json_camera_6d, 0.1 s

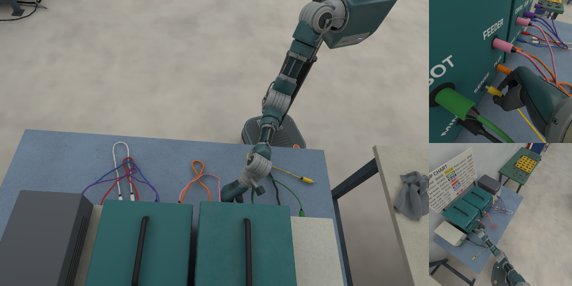R 66 264 1064, 7 85 52, -99 11 -5, 5, tips 17 33 124, 16 60 125, 7 45 63, -10 43 56, -22 42 51. Base. Camera 1108, 8 -48 -87
{"arm": {"position": [0.066, 0.264, 1.064], "rotation": [0.100, 0.515, -0.851, -0.993, 0.110, -0.051], "gripper": 0.005, "thumb": [0.017, 0.033, 0.124], "index": [0.016, 0.060, 0.125], "middle": [0.007, 0.045, 0.063], "ring": [-0.010, 0.043, 0.056], "little": [-0.022, 0.042, 0.051]}, "base": [0.000, 0.000, 0.000]}

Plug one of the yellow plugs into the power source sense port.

{"arm": {"position": [0.066, 0.257, 1.068], "rotation": [0.100, 0.515, -0.851, -0.993, 0.110, -0.051], "gripper": 0.000, "thumb": [0.018, 0.044, 0.121], "index": [0.018, 0.048, 0.121], "middle": [0.007, 0.045, 0.063], "ring": [-0.010, 0.043, 0.056], "little": [-0.021, 0.041, 0.051]}, "base": [0.000, 0.000, 0.001]}
